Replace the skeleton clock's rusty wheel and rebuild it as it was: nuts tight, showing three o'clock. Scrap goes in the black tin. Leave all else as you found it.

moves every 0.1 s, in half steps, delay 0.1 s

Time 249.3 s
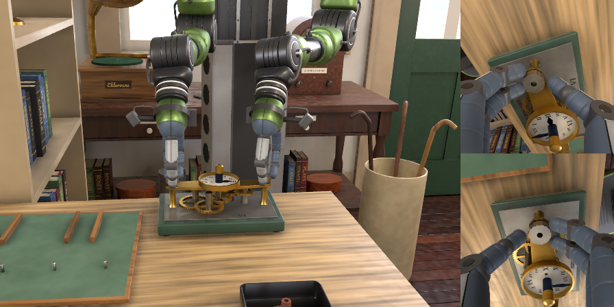C519 R468587472500600500494500600027t500478645i512522647m488522647e474529576 L513587477500600500471500404024t500520645i512479647m488479647e561525569

R502500504502404501500 L502502504500404500500
R503502502500376500500 L503502502500374500500t500501500
R503500500498358499500 L504500501500358500500m500499501
R504500501498350499500 L503498500498350499500t500502500
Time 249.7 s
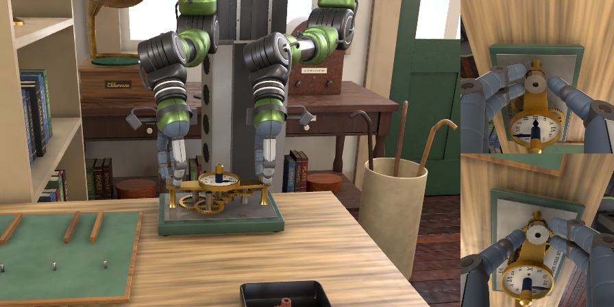C519 R468587472499600501455498589027t500478645i512522647m488522647e475530573 L514588477500600501511501401024t500521645i512479647m488480646e558524567

R503498500497346498500t500505500i500495500m500495500 L503498500498346499500t500495500i500505500m500504500
R503498502500344497500 L502500501498346499500t500495500m500505500
R502498504500354497500i500495500m500495500 L503498502498356499500t500495500i500505500m500505500
R503498502501396498500t500505500i500500499m500501500 L503498502500396497500t500495500i500499500m500505500
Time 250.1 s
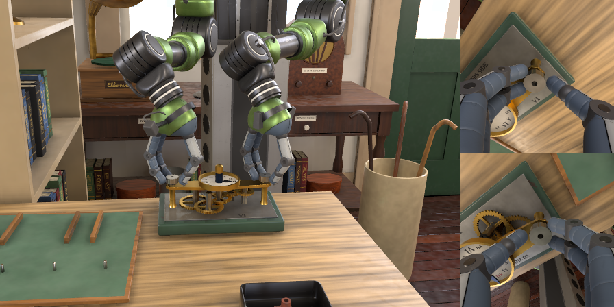C519 R469588472499600500404499528021t500481645i512520647m488519647e473531562 L514588477499600501581501441020t500518645i512481647m488481647e549518557

R503500502501452498500i500501499m500501500 L503498502500452497500t500497499i500502499m500502499
R503500500501528498500t500499500i500498500m500499500 L502500501500528500500t500494497i500506498m500504498
R502500501502590501500t500502499i500495499m500494498 L499500502500590500500t500492496i500509497m500506497
R500500500502630501500t500505497i500492498m500491497 L499500502500630500500t500494497i500508497m500505498
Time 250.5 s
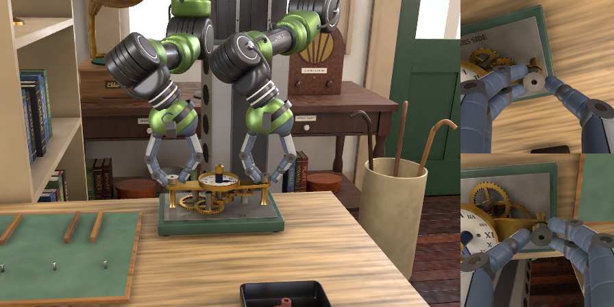C519 R469587472500600500401500489019t500484646i512520647m488520647e471531555 L514587477500600500597500475018t500516645i512481647m488482647e545513551

R500500503500648500500t500508497i500493498m500490497 L499500502500648500500t500496499i500507498m500503499
R500500503498654499500 L499500502498652499500
R500500503497654500500 L500500503497654500500t500494498i500507498m500504499
R500500503497648500500 L500498503497646500500t500493498
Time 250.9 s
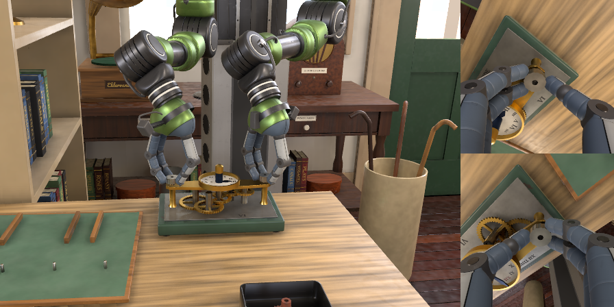C519 R468588472500600501419499558016t500484645i512517646m488518647e474530566 L513588477500600501555501417017t500517645i512482647m488483646e552521562

R500500503497640500500i500496499 L502498501496638502500t500492497i500508498
R503498502494606501500m500493498 L502498501496604502500
R504498501494564501500 L503498500496564502500i500507498
Lm500505498
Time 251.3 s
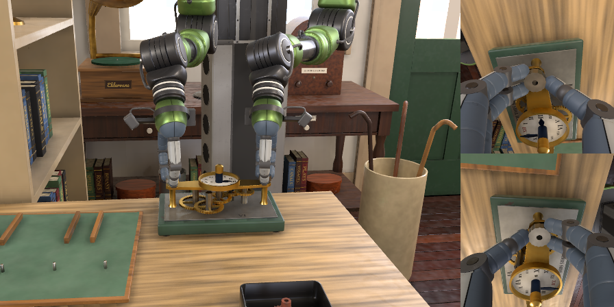C519 R468588472500600502481499598016t500484645i512516646m488517646e474529575 L513587477501600501483501401016t500516645i512482647m488484646e560525568

hold
L503500500
R503500502500502500500
hold
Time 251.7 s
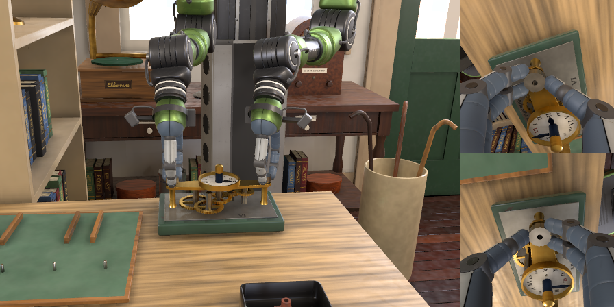C519 R468587472500600500493500600016t500484645i512517647m488518647e474529576 L513588477500600500471500404016t500516645i512482647m488483646e561525569

hold
R505500503500494500500t500505498i500497499m500495498 L503500500499494502500t500495498i500505498m500503499
R506500502500484500500t500501500i500499500m500499500 L504500501499482502500t500499500i500501500m500501500
R507500505500450500500t500499500i500501500m500501500 L504500501500450500500t500501500i500499500m500499500
R507502505500416500500t500498500i500503500m500503500 L506500502502414501500t500503500i500498500m500498500
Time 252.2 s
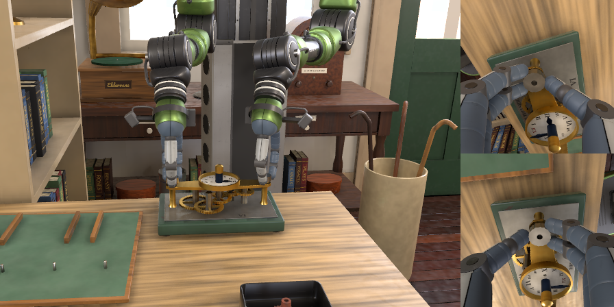C519 R468587472500600500489500599018t500483645i512517647m488518647e474529575 L513587477500600499475499403018t500517645i512481647m488482647e561525569

R507502505499382502500t500497500i500503500m500504500 L505502503502382501500t500504500i500496500m500497500
R504500501499362502500i500503500m500503500 L503502502500362500500i500497500
R503500500498350499500t500498500 L502500501498350499500
R501498498498346499500t500503500i500496500m500496500 L502498501498346499500t500497501i500505500m500504500
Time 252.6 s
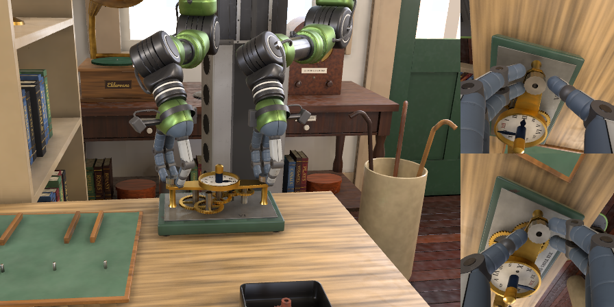C519 R469588473499600501434498575025t500480645i512521647m488521647e475530571 L514588477499600501536501407025t500521645i512478647m488479647e556523566

R502500501500344497500t500505500i500499500m500495500 L502498501498344499500t500496501i500506500m500505500
R502500504500350497500m500495500 L503498502498350499500t500495500i500506500m500506500
R502498504500386497500t500505500m500499500 L505498503500388497500t500494500m500503500
R503498502501438498500t500501499i500498499m500498499 L505498503500438497500t500496499i500503499m500502499
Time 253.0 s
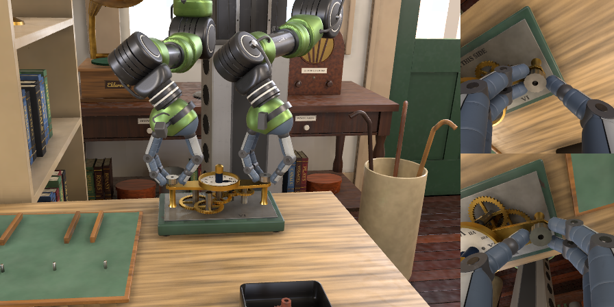C519 R469588473499600499400499502019t500484646i512521647m488518647e472531559 L514588477499600500593501464018t500518646i512483647m488483647e547516555

R502498501501514498500t500503498i500495498m500495498 L502500501501514498500t500493497i500506498m500505498
R501500498502580501500t500506497i500492498m500492497 L500500500500578500500t500491495i500509496m500509496
R500500500502624501500t500508497i500492498m500491497 L500500500500624500500t500492496
R500498500500646500500t500506498i500495499m500492498 L500500500500646500500m500507498
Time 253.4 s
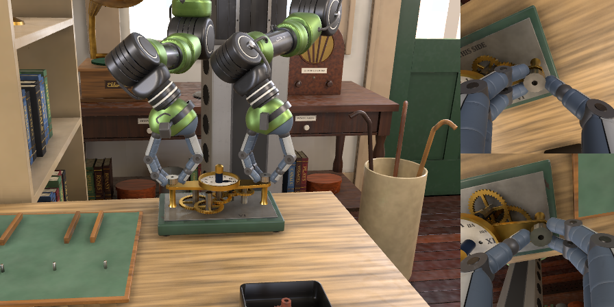C519 R469588472500600500400500508017t500485645i512519646m488518647e472531557 L514588477500600500591500458016t500516645i512483647m488483646e546515553

R500498500499652502500t500505499i500497499m500493498 L500498500498654499500
R500500500497654500500t500506498i500496499 L500498500497654500500
R499500502497648500500i500495499 L500498500497648500500
R500498503497640500500t500508497i500494498m500493497 L499498502496640502500
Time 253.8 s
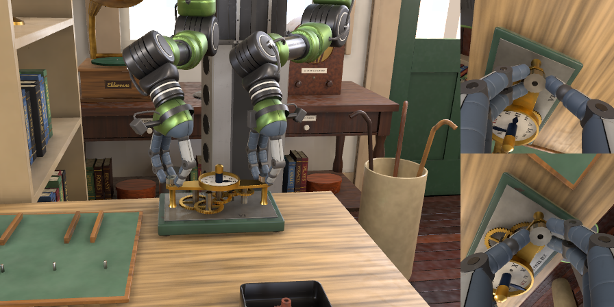C519 R468588472500600502438498578017t500484645i512519647m488517647e474530568 L514588477500600502531501405016t500516645i512483647m488483647e554522564

R500498503496612499500t500504499i500497499m500496499 L500498500496612502500t500496499i500504499m500503499
R502500501496572502500t500501500i500501500m500501500 L500498500496572502500t500499500i500499500m500499500
R502500501496536502500t500499500i500502500m500503500 Lt500501500i500498500m500498500
Rt500498500i500504500m500504500 L502500501t500503500i500498500m500498500
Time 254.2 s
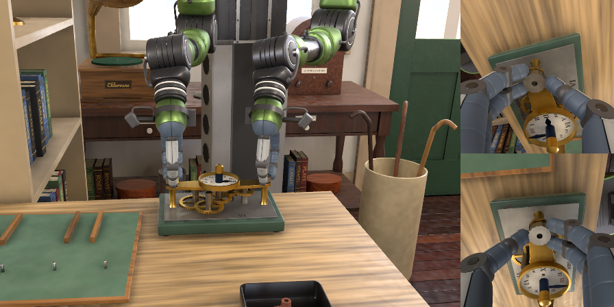C519 R468588472501600500491500600018t500483646i512519647m488518647e474529575 L513587477501600500474500403018t500517646i512482647m488482647e560525569

Rt500497500i500504500m500504500 Lt500504500i500497500m500497500
hold
Rt500497500i500501500
Rt500497500i500499500 Lt500502500
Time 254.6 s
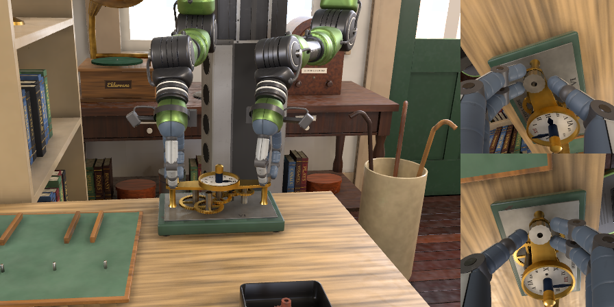C519 R468588472500600500494500600025t500480646i512523647m488522647e474529576 L513587477500600500471500404025t500521646i512479647m488479647e561525569

hold
hold
R502500504500478500500 L500500503500480500500
R502500504500442500500 L503500502500442500500
R502500504500404500500 L503500502500404500500
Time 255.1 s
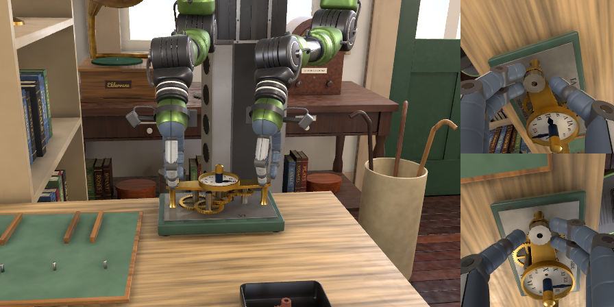C519 R468588472500600500492500600027t500478646i512522647m488522647e474529576 L513587477500600500473500404027t500522646i512478647m488478647e561525569

R503500502500376500500 L503502502500374500500
R504500501498358499500 L503502502500358500500
R503500500498348499500 L503500500498350499500
R503500500498344499500t500505500i500495500m500495500 L503500500498346499500t500495500i500506500m500506500
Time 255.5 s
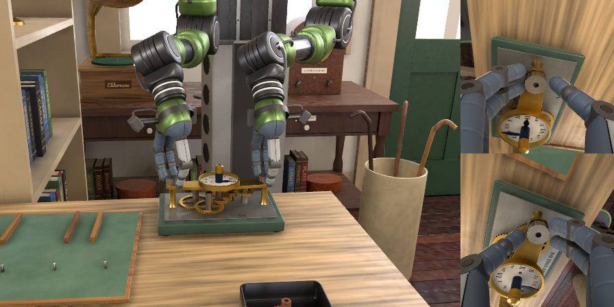C519 R469588473499600501439498579027t500478646i512522647m488522647e475530571 L514588477499600501530501405027t500523646i512478647m488478647e556523565

R502498501500344497500 L502498501498344499500
R502498504500356497500t500505500i500495500m500495500 L503498502498356499500t500494500i500506500m500506500
R502498504501396498500t500505500i500500499m500499500 L503498502500396497500t500494500i500501499m500502499
R503498502501452498500t500505500 L503498502500452497500t500498499i500503499m500503499
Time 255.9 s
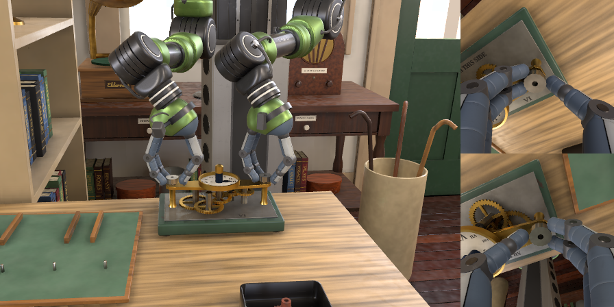C519 R469588473499600500400499507020t500482646i512519647m488518647e472531558 L514588477499600500591501458019t500518646i512482647m488482648e547516554

R503500500500528500500t500502499i500496499m500497499 L502500501501528498500t500496498i500507498m500505498
R502500501502590501500t500504498i500493499m500493498 L500500500500590500500t500493497i500510497m500508498
R500500500500632500500t500507497i500491498m500490497 L500500500500630500500t500492496i500511496m500508497
R502500501500648500500i500494498 L502500501498648499500t500492497
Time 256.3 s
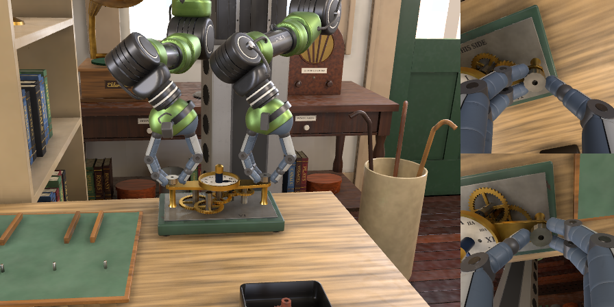C519 R469588472500600500400500503018t500484646i512518646m488519647e472531557 L514588477500600500593501463017t500517645i512482647m488484647e546515553

R502500501498654499500t500508497i500494498 L500498500498654499500
R500500503498654499500 L500498500497654500500i500509497m500506498
R500500503497648500500 L502498501497646500500
R500500503497638500500 L502498501496638502500
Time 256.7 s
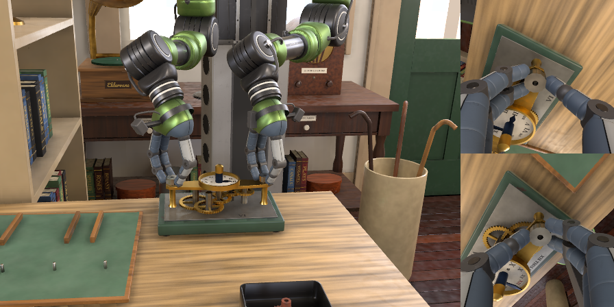C519 R468588472500600501433499574016t500484645i512517646m488518647e474530569 L513588477500600502536501407016t500517645i512483647m488484647e555522564

R503498502494606501500 L501498498496604502500
R503498502494564501500 L501498498496564502500
hold
hold
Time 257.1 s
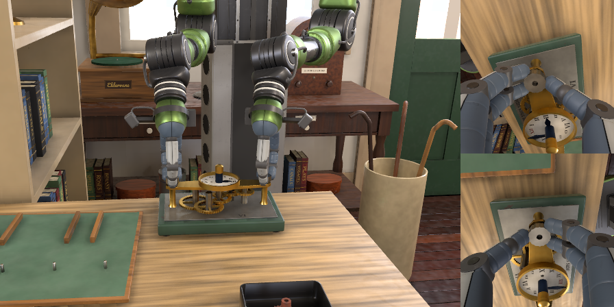C519 R468588472500600500490500599016t500484646i512517646m488517647e474529575 L513588477501600500475500403016t500516645i512483647m488484647e560525569

R504500501500504500500 L503498500
hold
hold
hold
